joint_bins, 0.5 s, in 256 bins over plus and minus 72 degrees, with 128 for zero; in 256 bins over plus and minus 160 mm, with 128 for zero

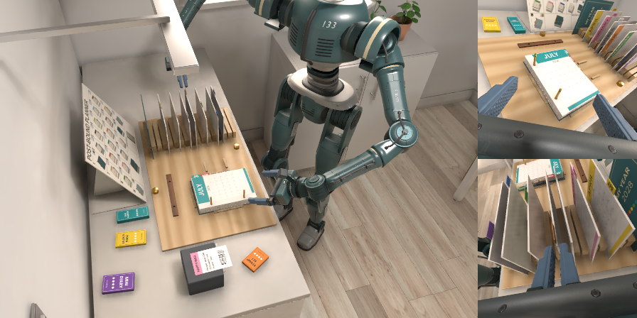R joints 47 97 -89 94 -16 46 -114, 349 -435 169, 41 66 -63, 85 -53 0, 9. L joints 51 45 -72 72 136 -45 97, 548 146 149, 24 -85 -46, -95 -30 7, 110. Torso joints 490. Base. Camera 1266 677 1199, -53 -46 -72, -67 74 2

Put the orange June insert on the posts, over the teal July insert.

128 128 128 128 128 128 127 22 128 128 128 128 128 128 128 255 128 128 128 128
